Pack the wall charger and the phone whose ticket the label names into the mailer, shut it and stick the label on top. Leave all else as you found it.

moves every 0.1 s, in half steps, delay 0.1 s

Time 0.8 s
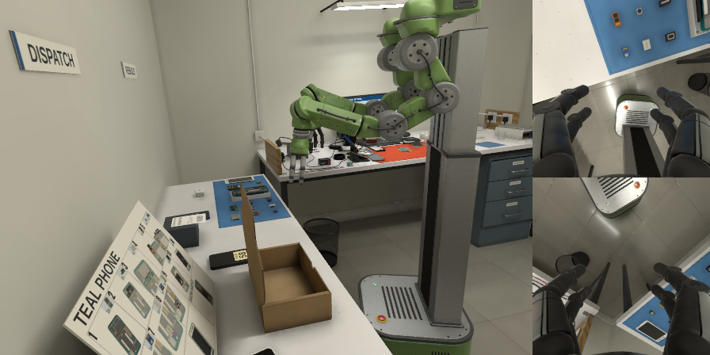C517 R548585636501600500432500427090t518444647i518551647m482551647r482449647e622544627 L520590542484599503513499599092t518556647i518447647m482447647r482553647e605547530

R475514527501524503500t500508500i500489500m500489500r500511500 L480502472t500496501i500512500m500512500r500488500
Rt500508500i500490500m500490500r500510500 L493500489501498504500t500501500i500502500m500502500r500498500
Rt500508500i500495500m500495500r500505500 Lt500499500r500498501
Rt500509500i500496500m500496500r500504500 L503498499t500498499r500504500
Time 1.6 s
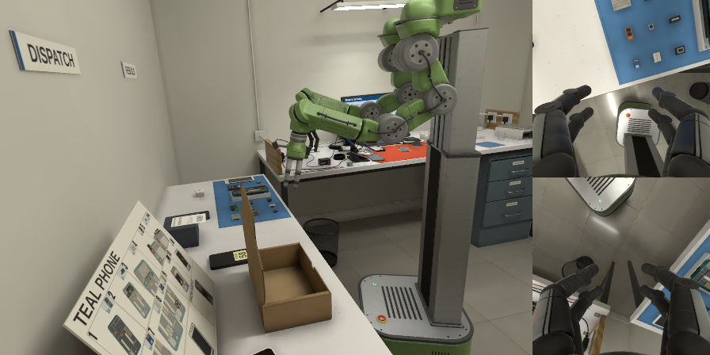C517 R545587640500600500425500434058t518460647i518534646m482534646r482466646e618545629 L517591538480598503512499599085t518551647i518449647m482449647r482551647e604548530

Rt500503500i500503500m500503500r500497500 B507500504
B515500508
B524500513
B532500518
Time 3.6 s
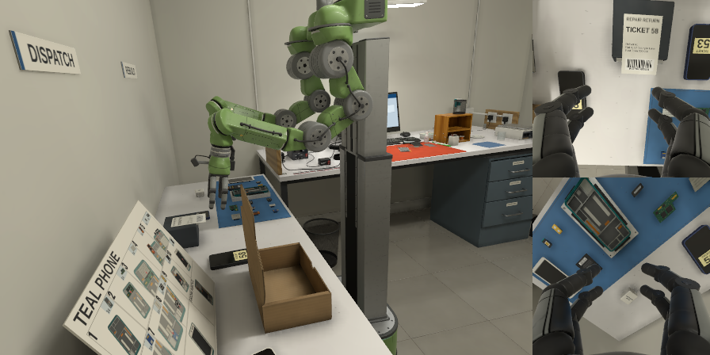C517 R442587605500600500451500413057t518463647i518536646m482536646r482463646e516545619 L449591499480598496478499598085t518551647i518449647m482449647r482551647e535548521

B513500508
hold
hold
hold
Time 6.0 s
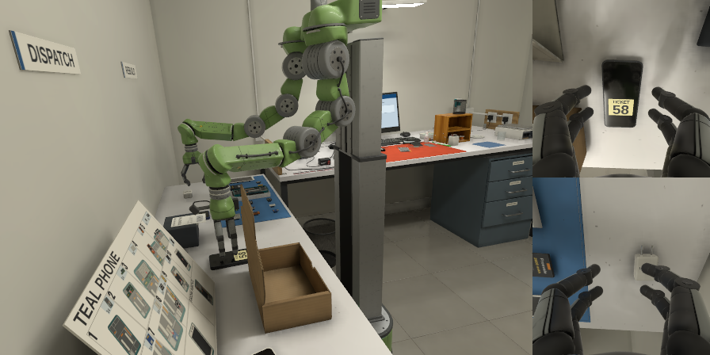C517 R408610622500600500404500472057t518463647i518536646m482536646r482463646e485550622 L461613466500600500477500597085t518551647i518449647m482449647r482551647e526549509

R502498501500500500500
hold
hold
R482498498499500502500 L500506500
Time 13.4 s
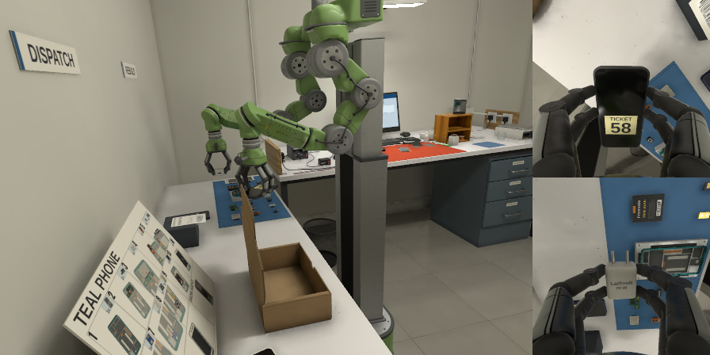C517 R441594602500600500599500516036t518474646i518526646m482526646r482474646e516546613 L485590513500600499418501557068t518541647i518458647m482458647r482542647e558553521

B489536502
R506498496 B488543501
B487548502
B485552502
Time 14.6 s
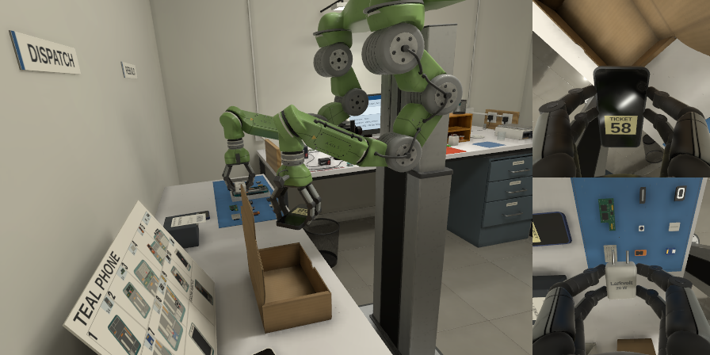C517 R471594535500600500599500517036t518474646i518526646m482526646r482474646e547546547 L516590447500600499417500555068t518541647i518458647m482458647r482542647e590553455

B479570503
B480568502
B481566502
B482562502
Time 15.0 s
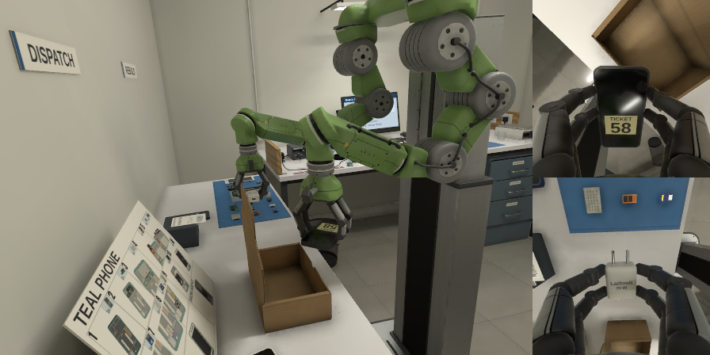C517 R484594507500600500598500518036t518474646i518526646m482526646r482474646e560546520 L530590420500600499416500555068t518541647i518458647m482458647r482542647e603553428

B483559502
B485554502
B486549501
B488543501
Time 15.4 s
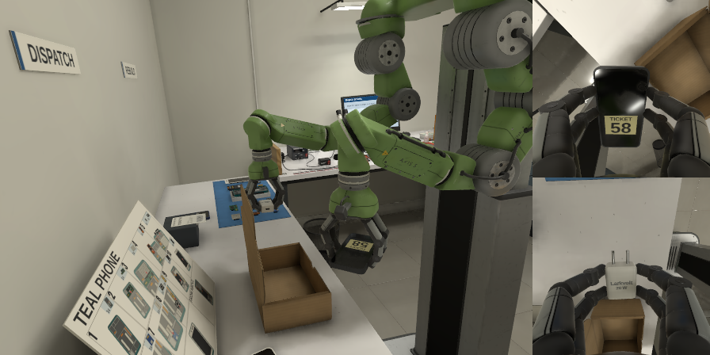C517 R495594484500600500598500519036t518474646i518526646m482526646r482474646e570546499 L541590397500600500416500554068t518541647i518458647m482458647r482542647e614553407

B489537501
B491530501
B493523501
B495517501
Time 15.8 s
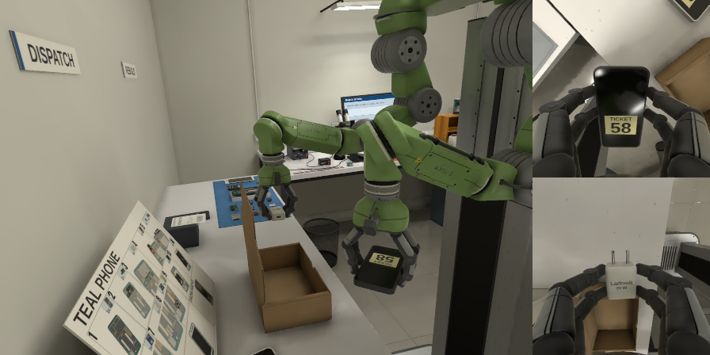C517 R502594471500600500598500519036t518474646i518526646m482526646r482474646e576546487 L548590383500600500416500554068t518541647i518458647m482458647r482542647e620553395

B497510501
hold
hold
hold
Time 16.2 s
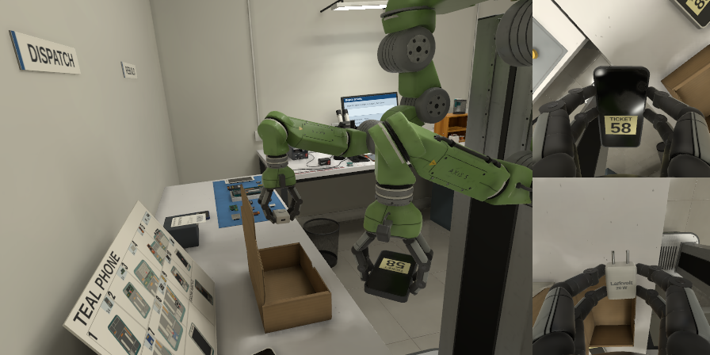C517 R503594467500600500598500519036t518474646i518526646m482526646r482474646e577546484 L550590380500600500416500554068t518541647i518458647m482458647r482542647e622553393

L488500517500492500500
L470504530500484500500e472502494
L449510547500472500500e454500492
R502500501 L433512563502464501500e440498495
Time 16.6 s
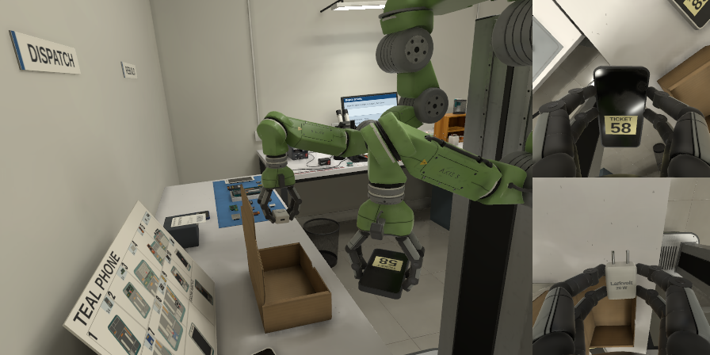C517 R503594468500600500598500519036t518474646i518526646m482526646r482474646e577546484 L546591384500600499412501547068t518541647i518458647m482458647r482542647e616553392

R501500503 L419516577502458501500e425500503
L412516585501454503500e417502511
L410516589501452503500
L413514588501452503500
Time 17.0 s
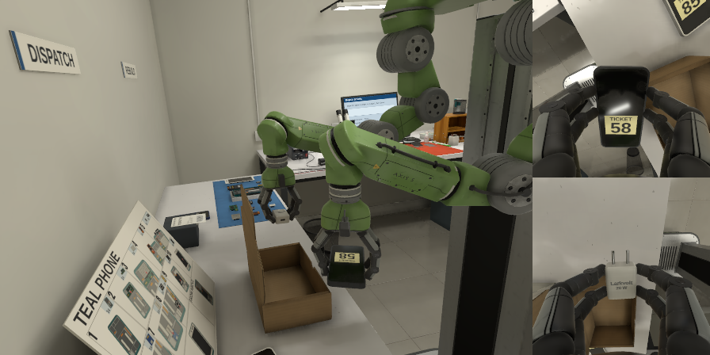C517 R503594468500600500598500519036t518474646i518526646m482526646r482474646e577546484 L529595400501600499402501519068t518541647i518458647m482458647r482542647e600553394

R504498501 L418512581501454503500
L425512571503458503500
L442510555503468503500
R502498501 L460506539503478503500
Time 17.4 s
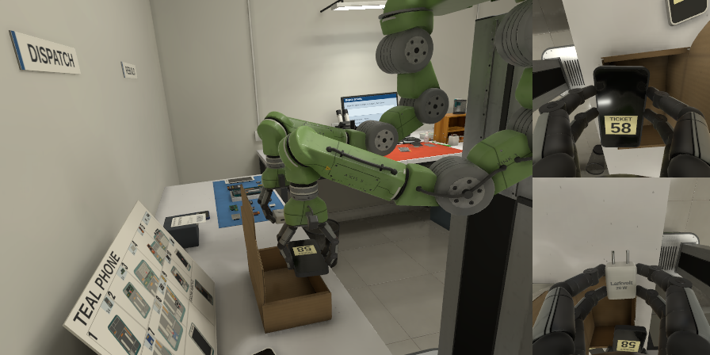C517 R503594468500600500598500519036t518474646i518526646m482526646r482474646e577546484 L512598415501600499401501488068t518541647i518458647m482458647r482542647e583554399

L482500519
L495498507502496501500
hold
hold
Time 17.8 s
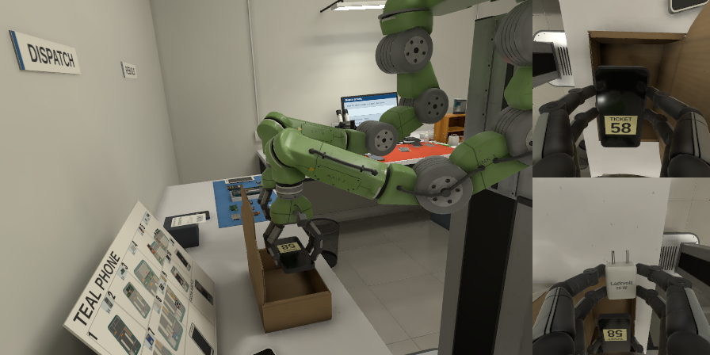C517 R503594468500600500598500519036t518474646i518526646m482526646r482474646e577546485 L508599419501600500402501481068t518541647i518458647m482458647r482542647e581554401

hold
hold
R503500499 L503496497r500479496
hold
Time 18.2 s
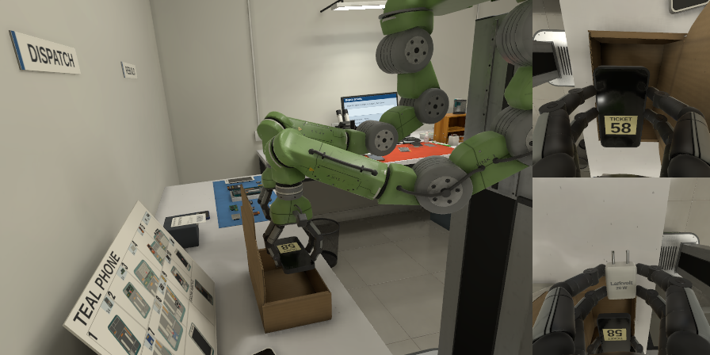C517 R503595468500600500598500519036t518474646i518526646m482526646r482474646e577546484 L508599419500600500402500481068t518541647i518458647m482458647r482542647e581554401

hold
L503498499
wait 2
L493514495
L482530491499500502500
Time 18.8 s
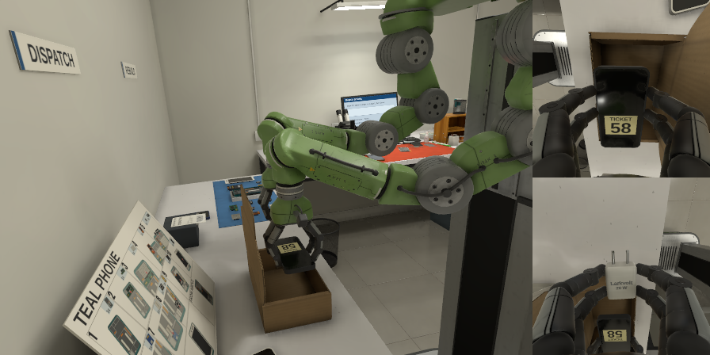C517 R503595468500600500598500519036t518474646i518526646m482526646r482474646e577546484 L508599419500600500402500481068t518541647i518458647m482458647r482542646e581555400

L478548490
L479556493
L488564493
L495564496
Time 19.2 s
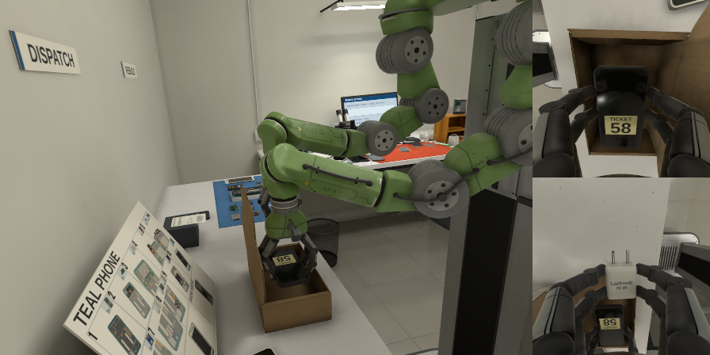C517 R503595468500600500598500519036t518474646i518526646m482526646r482474646e577546484 L504610417500600500402500481068t518541647i518458647m482458647r482542646e578557400

L501558498
L503546499
L503534499
L502526501t500490499i500516499m500515499r500484498
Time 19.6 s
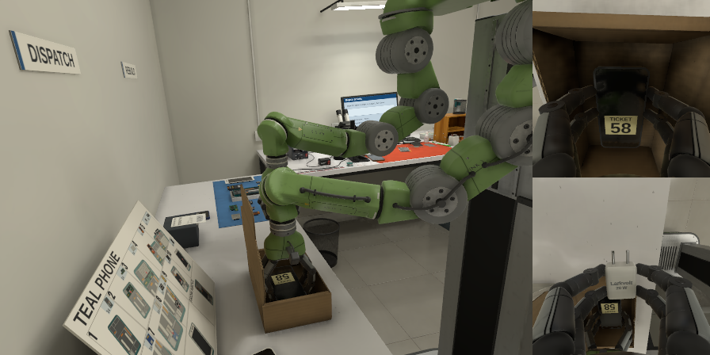C517 R503595468500600500598500519036t518474646i518526646m482526646r482474646e577546484 L503621417500600500402500481068t518541647i518458647m482458647r482542646e579559400

L502514501t500497500i500505500m500505500r500495500
Lt500501500i500499500m500499500r500501500
Lt500501500i500499500m500499500r500501500
Lt500502500i500498500m500498500r500502500
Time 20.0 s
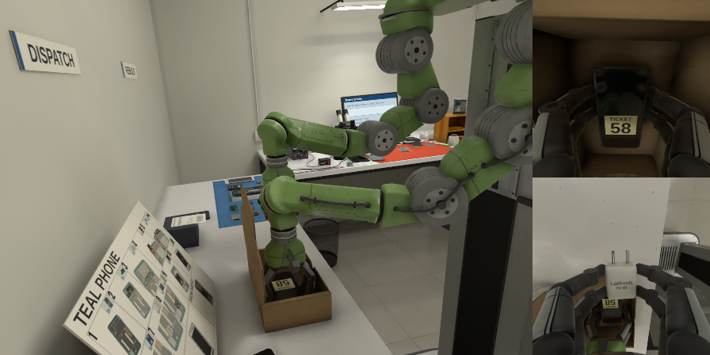C517 R503595468500600500598500519036t518474646i518526646m482526646r482474646e577546484 L503624417500600500402500481072t518544647i518456647m482456647r482544647e579560400

Lt500502500i500498500m500498500r500502500
Lt500504500i500496500m500496500r500504500
Li500496500
Li500497500r500502500
L503500499500502500500i500499500
hold
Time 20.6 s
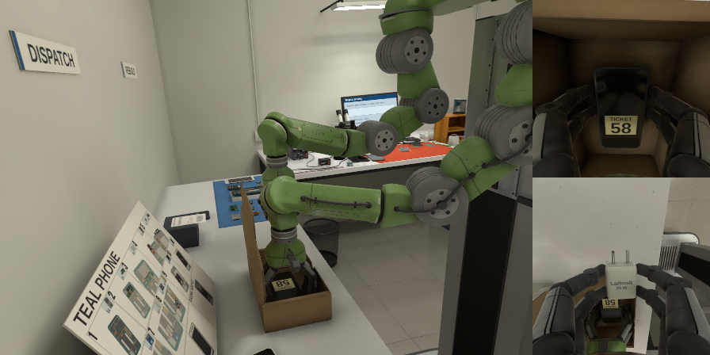C517 R503595468500600500598500519036t518474646i518526646m482526646r482474646e577546484 L503624417500600500402500482079t518547647i518452647m482453647r482547647e579560400

hold
L504478499
R502500494 L504454499
R503500475 L506428500
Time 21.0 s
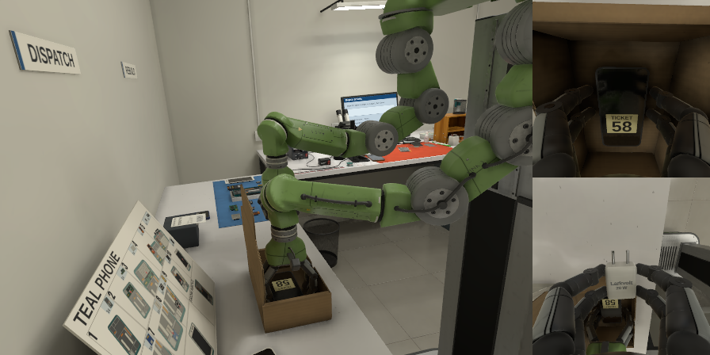C517 R503595467500600500598500519036t518474646i518526646m482526646r482474646e577546484 L503618417500600500402500482079t518547647i518452647m482453647r482547647e579559400

R502500452 L510416497t500497500i500502500m500503500r500497500
R503502422 L520414486502500501500t500492500i500508500m500508500r500492500
R503506397 L533418467t500488500i500512500m500512500r500488500
R503506380 L545424440506500500500t500489500i500512500m500512500r500488500
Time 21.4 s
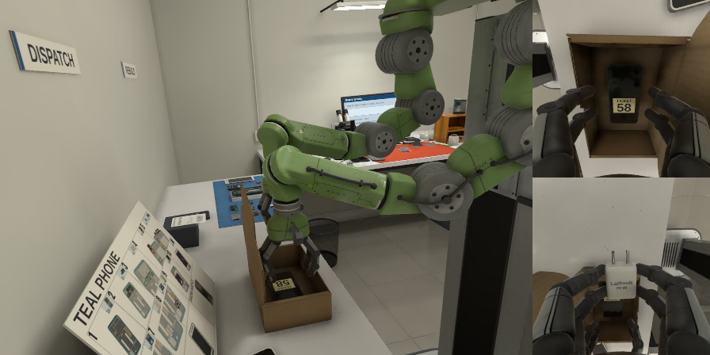C517 R503596454500600500598500519036t518474646i518526646m482526646r482474646e574547480 L507603414499600501402499482066t518540647i518458647m482459647r482541647e582557399

R502506375 L546426419509500499500t500489500i500512500m500512500r500488500
R502512388 L533422408511500500500t500488500i500512500m500512500r500488500
R502522407 L512412409509500499500t500488500i500512500m500512500r500488500
R497534431 L488408415509500499500t500498499i500504499m500504499r500497499
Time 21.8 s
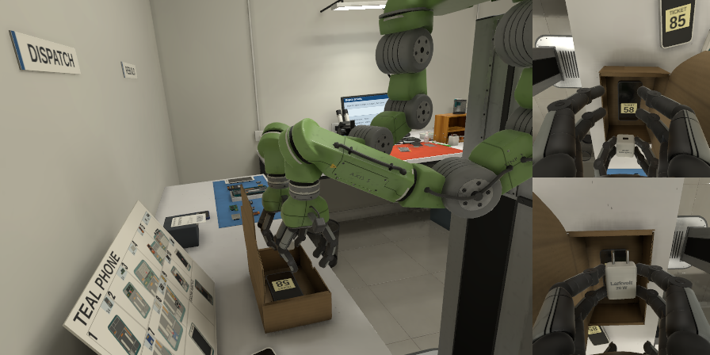C517 R503599431500600501598500519036t518474646i518526646m482526646r482474646e568547471 L513587397498600508402499482037t518526647i518472647m482473647r482527647e587551392

R496548447 L467404420510500502500t500492498i500512497m500512497r500488497
R495560466 L447408428512500502500t500497500i500504500m500504500r500496500
R496566482 L434420442512500502500t500495499i500506499m500506499r500494499
R498562493 L423456472514500503500t500490497i500513496m500513496r500487496
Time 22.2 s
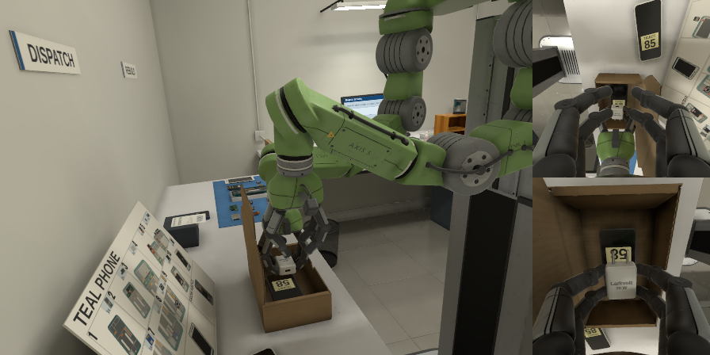C517 R502610422500600501598500519036t518474646i518526646m482526646r482474646e565550466 L504569383497599516402500482025t518520646i518480646m482480646r482520646e576536385

R500554500 L422494499516500504500t500499500i500502500m500502500r500499500
R501540503 L442522519512500502500t500503502i500497502m500496502r500504502
R501528504t500512497i500483495m500482495r500518494 L468528525508500503500
R501514503t500504499i500494499m500494499r500506499 L489522519t500503501
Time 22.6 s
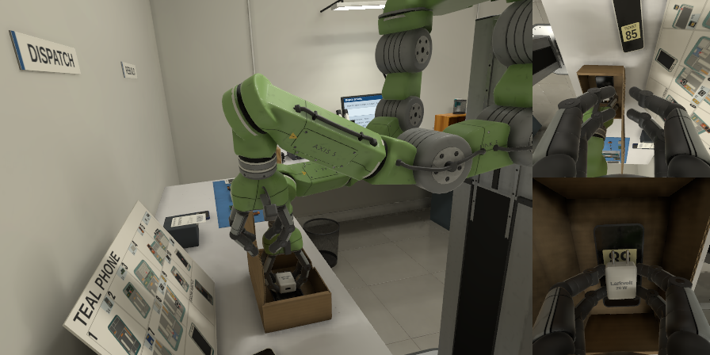C517 R502619422500600500598500519037t518474646i518526646m482526646r482474646e565553466 L491571384496597525402501482023t518520647i518481646m482481646r482519646e565537382

Rt500499500i500501500m500501500r500499500
Rt500499500i500501500m500501500r500499500 Li500499500
Rt500498500i500502500m500502500r500499500
Rt500498500i500502500m500502500r500498500 Le516456502
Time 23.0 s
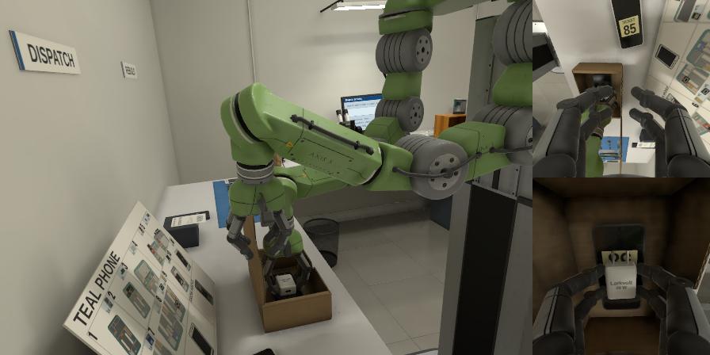C517 R502620422500600500598500519041t518471646i518528646m482528646r482471646e565554467 L490572385495597525402500482025t518521647i518480647m482480647r482520647e565539382

Rt500497500i500503500m500503500r500497500
hold
Ri500503500m500503500r500498500
Rt500499500r500498500 Le516454502
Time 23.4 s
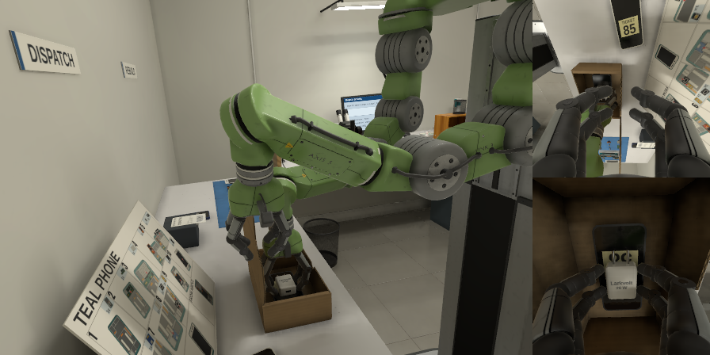C517 R502620422500600500598500519046t518468646i518531646m482531646r482469646e565554467 L490572385495597525402500482026t518521647i518479647m482480647r482520647e565539382

Rt500499500
hold
hold
Ri500501501
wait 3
Le516454502
R501498503 L503496503
hold
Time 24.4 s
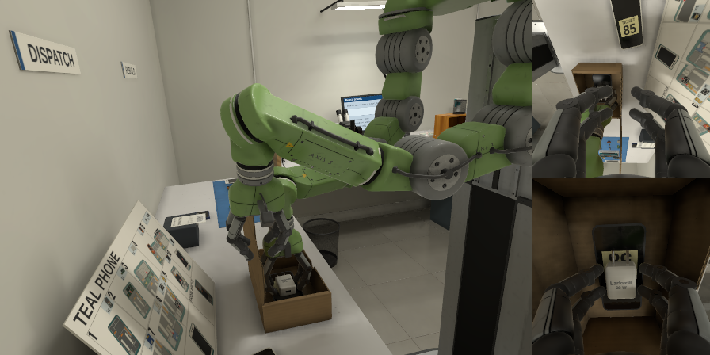C517 R502620422500600500598500519050t518468646i518533647m482532646r482468646e565554467 L490572385495597525402500482026t518521647i518479647m482480647r482520647e565539382

L503498503
hold
hold
R506478502
R508454503
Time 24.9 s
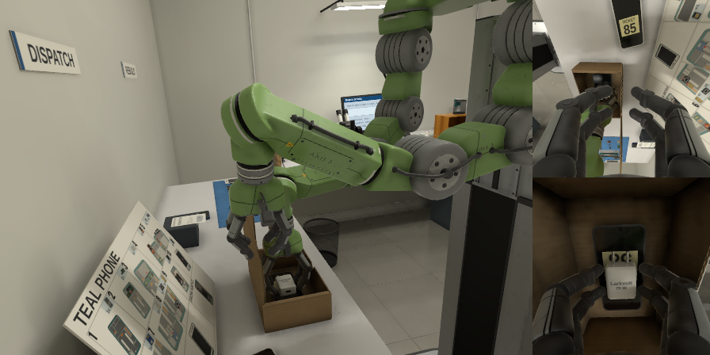C517 R502620422500600500598500519050t518468646i518533647m482532646r482468646e566553467 L490572385495597525402500482026t518521647i518479647m482480647r482521647e565539383

R509430505
R510420512t500502501i500497500m500498501r500502501
R516414531498500499500t500508501i500491500m500492501r500508501
R520416556494502498500t500506500i500495499m500495500r500505500
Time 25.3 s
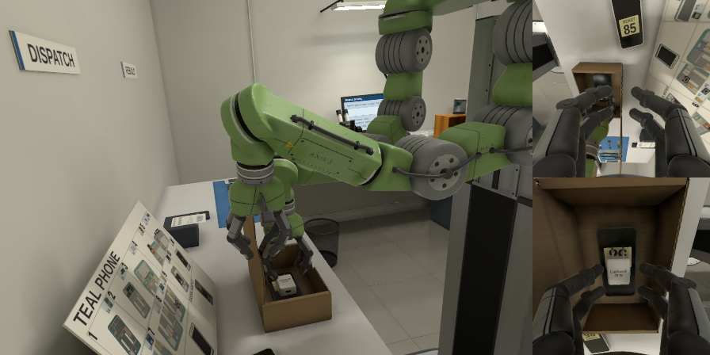C517 R503606424499600500598501519047t518469647i518532647m482532647r482468647e568550469 L490572385495597525402500482026t518521647i518479647m482480647r482521647e565539383

R514418579492502497500t500506498i500491498m500491498r500509498
R501418592492500497500t500503500i500498500m500498500r500503500
R482416596492500497500t500504500i500496500m500496500r500504500
R466418590491500497500i500497501m500497501r500503501
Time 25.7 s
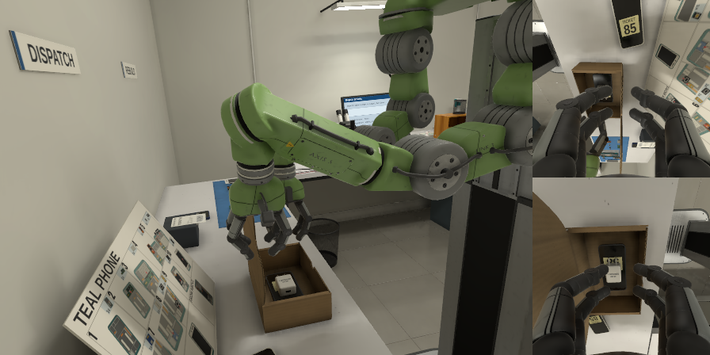C517 R505589439500600494598501518033t518476646i518524646m482524646r482476646e572545477 L491572385495597525402500482026t518521647i518479647m482480647r482521647e565539383

R449418583491500497500t500505499i500491498m500491498r500509498
R436422577491500497500t500501500i500499500m500499500r500501500
R422426568491500497500t500504499i500495499m500494499r500506499
R413436552490500498500t500499501i500502501m500502501r500498501e418434515 Le498502499
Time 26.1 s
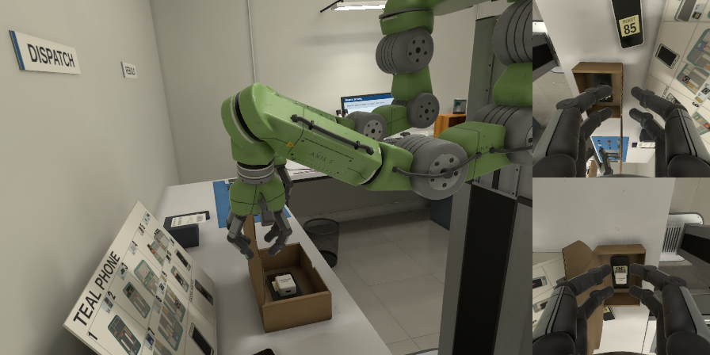C517 R494573456502599486598500518024t518480646i518519646m482519646r482481646e562533481 L490572385495597525402500482026t518521647i518479647m482480647r482521647e565539383

R417468517485500499500e423456508
R434504483485500499500
R464528464488500498500
R488528462491500501500
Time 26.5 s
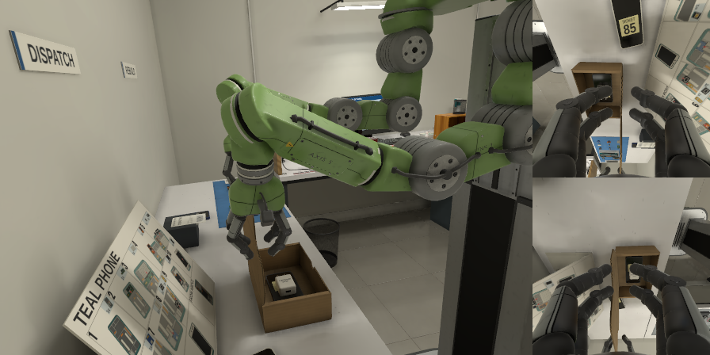C517 R478569457505597477598499519025t518479647i518520646m482520646r482480646e549528482 L490572385495597525402500482026t518521647i518479647m482480647r482521647e565539383

R503520474
hold
hold
hold
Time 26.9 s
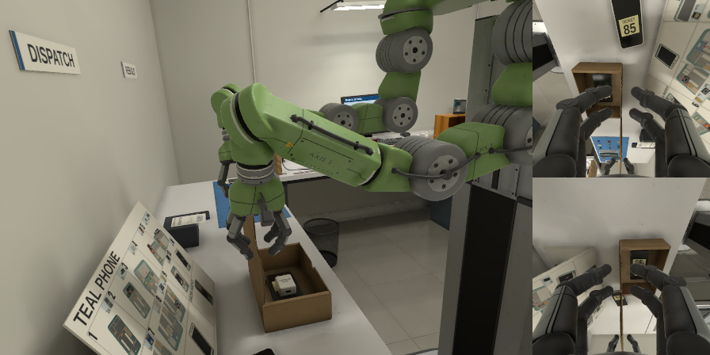C517 R478572453504597474598500519025t518479647i518521646m482520646r482480646e549531481 L491572385495597525402500482026t518521647i518479647m482480647r482521647e565539383

R499510502t500503500i500498500m500498500r500503500 L502508501t500497500i500503500m500503500r500497500
R499520502501500498500t500505500i500496500m500496500r500504500 L502520501t500498499i500503499m500503499r500498499e498506499
R499530502t500502500i500499500m500499500r500501500 L502528501501502498500t500495499i500508498m500508498r500492498e500506500
R500530500501498498500t500505498i500493498m500493498r500507498 L501530503t500497500i500503500m500503500r500497500e500506500
